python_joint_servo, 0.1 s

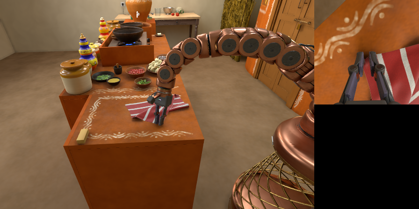R joints -28 19 -2 11 19 24 106, 607 415 799, -4 29 -96, 99 15 1, 12. Torso joints 457. Camera 167 902 1321, 57 -61 -55, -74 -67 -2
arm.servo_j([-0.481, 0.336, -0.029, 0.200, 0.323, 0.411, 1.855])
arm.gripper.move(0.012)
torso.move(0.457)

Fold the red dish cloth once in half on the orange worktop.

arm.servo_j([-0.480, 0.341, -0.028, 0.195, 0.321, 0.413, 1.855])
arm.gripper.move(0.007)
